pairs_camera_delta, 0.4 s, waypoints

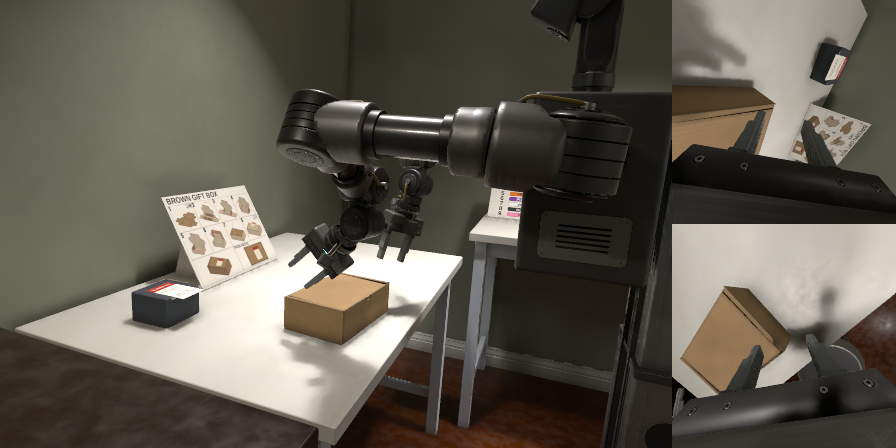R 152 87 1292, -29 94 18, 84 16 51, 60. L -78 112 1077, -64 56 53, -60 -79 11, 51. Base. Camera 476, 4 -98 -19

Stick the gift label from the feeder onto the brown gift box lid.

R: position x=-5 y=+4 z=-1 rotation rx=+11.3 ry=-3.4 rz=-9.4 | L: position x=-82 y=+22 z=-33 rotation rx=+3.7 ry=-10.3 rz=+18.6 grip=-7 | base forward=+0 left=+0 turn_left=+0.0
